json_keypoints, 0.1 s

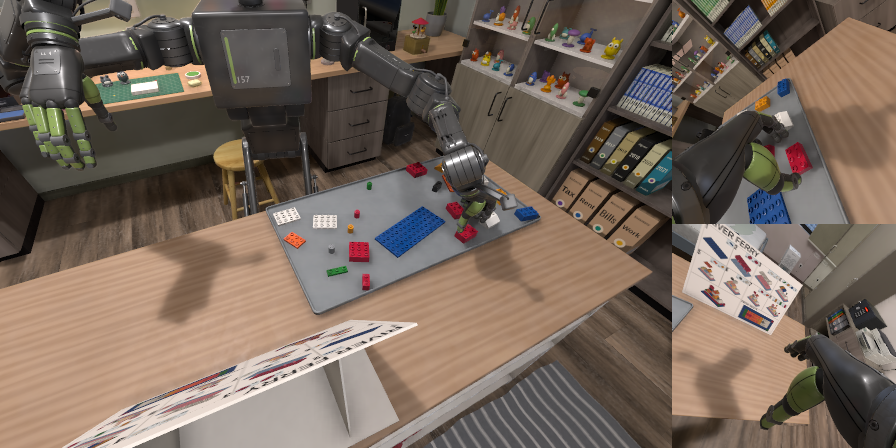R 485 -261 1116, 0 0 -100, 100 0 0, 96, tips 15 -12 123, 21 106 124, 4 106 125, -13 107 122, -28 104 102. L 534 482 856, 0 0 -100, 41 -91 0, 58, tips 15 -10 124, 24 -83 125, 6 -83 125, -10 -40 66, -21 -39 60. Base. Camera 1009 51 1390, -69 13 -71, 17 99 1
{"right": {"points": [485.3, -261.0, 1235.9, 427.0, -261.0, 1116.0, 543.0, -261.0, 1115.7], "thumb": [15.0, -12.0, 123.1], "index": [21.1, 105.6, 124.2], "middle": [4.0, 106.3, 125.3], "ring": [-12.5, 106.7, 121.6], "little": [-28.1, 104.4, 102.2]}, "left": {"points": [533.8, 482.5, 975.8, 549.9, 446.7, 855.8, 518.1, 518.1, 855.7], "thumb": [15.0, -10.2, 124.3], "index": [23.8, -83.4, 125.3], "middle": [5.8, -83.3, 125.1], "ring": [-9.6, -40.4, 66.1], "little": [-21.3, -38.8, 59.6]}, "base": [0.0, 0.0, 0.000]}

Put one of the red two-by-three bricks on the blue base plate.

{"right": {"points": [485.2, -261.0, 1235.8, 427.1, -261.1, 1115.9, 543.1, -261.1, 1115.7]}, "left": {"points": [534.4, 482.1, 972.6, 550.2, 446.2, 852.6, 518.2, 517.7, 852.6], "thumb": [15.1, -9.9, 124.3], "middle": [5.8, -83.4, 125.2], "ring": [-9.7, -40.5, 65.4], "little": [-21.1, -38.9, 60.2]}, "base": [-0.2, 0.2, 0.000]}
